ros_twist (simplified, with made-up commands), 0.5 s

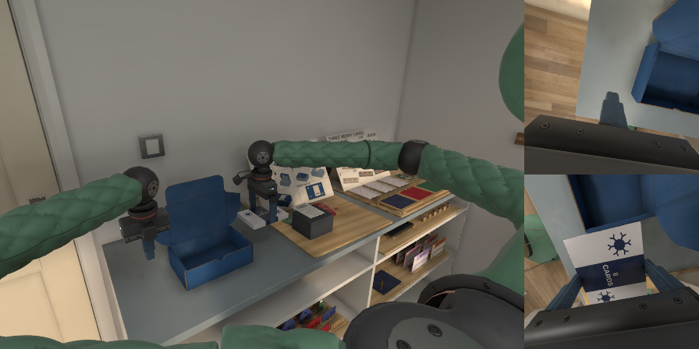R 792 52 149, 0 0 -100, 98 17 0, 108. L 710 421 147, 10 2 -99, 18 -98 0, 0. Base. Camera 5 413 604, 85 -39 -34, -42 -91 -1

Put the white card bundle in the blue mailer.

right_twist: {linear: {x: 0.008, y: 0.244, z: -0.020}, angular: {x: 0.00, y: 0.00, z: 0.02}}
right_gripper: {position: 0.102}
left_twist: {linear: {x: -0.001, y: 0.000, z: 0.001}, angular: {x: 0.00, y: 0.00, z: 0.00}}
left_gripper: {position: 0.002}
cmd_vel: {linear: {x: 0.000, y: 0.000}, angular: {z: 0.000}}
